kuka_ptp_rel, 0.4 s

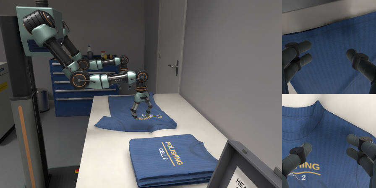R joints 28 6 69 6 -95 160, 576 -289 84, 3 0 -100, -95 -30 -3, 55, tips 0 -37 145, 12 35 147, -12 36 147. L joints 26 6 74 5 -97 161, 562 285 85, 3 0 -100, 95 -30 3, 55, tips 0 37 145, 12 -36 146, -12 -35 146. Torso joints 825. Base. Camera 330 -1331 559, 21 93 -31, 98 -22 2

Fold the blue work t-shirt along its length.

R: PTP_REL {A1 -1.81, A2 0.07, A3 -3.24, A4 0.27, A5 3.71, A6 1.96}
R: GRIP(55.7)
L: PTP_REL {A1 -4.70, A2 0.23, A3 0.92, A4 0.63, A5 2.53, A6 2.08}
L: GRIP(55.2)
